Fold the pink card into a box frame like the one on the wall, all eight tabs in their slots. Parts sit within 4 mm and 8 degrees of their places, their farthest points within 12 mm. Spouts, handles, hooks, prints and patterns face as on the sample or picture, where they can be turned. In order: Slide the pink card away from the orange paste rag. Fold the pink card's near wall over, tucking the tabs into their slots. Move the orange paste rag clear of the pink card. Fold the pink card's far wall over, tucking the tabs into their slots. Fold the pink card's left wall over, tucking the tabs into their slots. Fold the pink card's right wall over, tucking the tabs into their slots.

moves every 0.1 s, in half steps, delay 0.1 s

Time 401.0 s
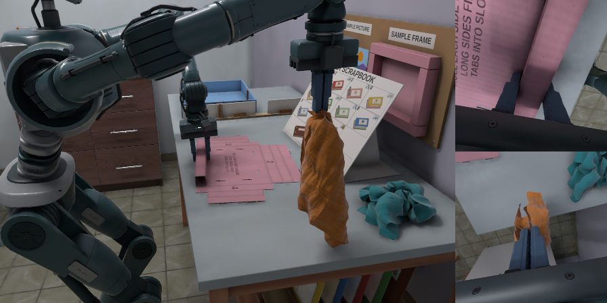C524 R543555419501600500599499517002e475519394 L477625516504600501401504488031e455525573

hold
hold
hold
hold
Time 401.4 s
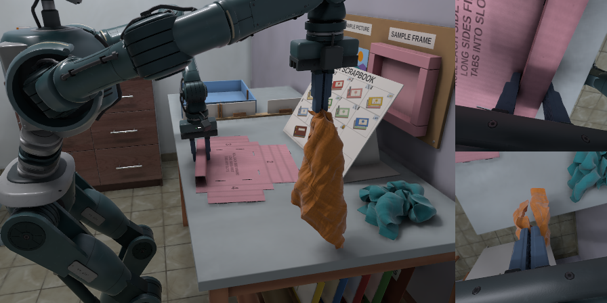C524 R543555419501600500599499517002e475519394 L477625516504600501401504488031e455525573

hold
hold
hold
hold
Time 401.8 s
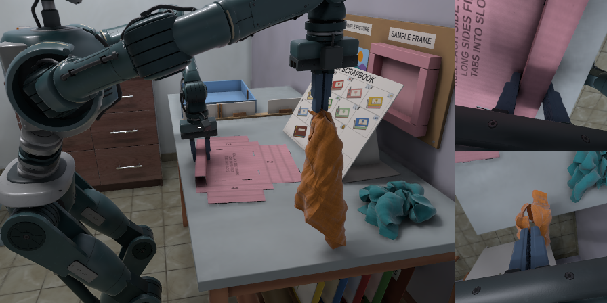C524 R543555419501600500599499517002e475519394 L477625516504600501401504488031e455525573

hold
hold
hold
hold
